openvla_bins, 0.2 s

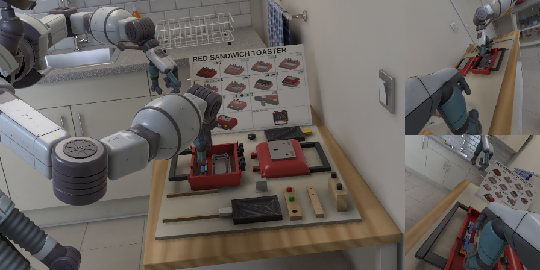R 2 71 1738, 8 92 39, 5 -39 92, 24, tips 24 27 133, 25 89 136, 9 54 92. L -125 -141 2040, 12 93 35, -73 -16 66, 28, tips 24 -25 134, 24 -92 136, 9 -54 92. Base. Camera 754, -11 -93 -35

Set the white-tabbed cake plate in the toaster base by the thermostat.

127 115 123 128 128 128 52 128 128 128 128 128 128 128 128 128 128 128 128 128 128 128 60 128 128 128 128 128 128 128 128 128 128 128 128
